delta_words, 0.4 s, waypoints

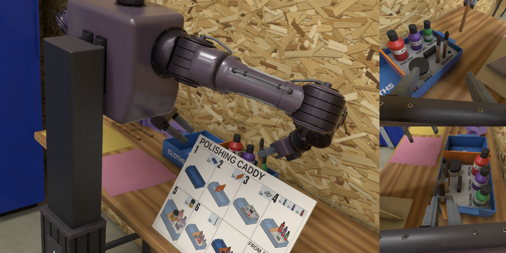R 278 647 1364, -59 60 53, 66 -2 75, 13. L 46 666 1498, 81 55 -21, -25 0 -97, 80. Base. Camera 846, 3 39 92, 100 -8 0

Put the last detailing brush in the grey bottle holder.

R left 49 down 11 away 48 cw 2 tipleft 3 close 7 L right 0
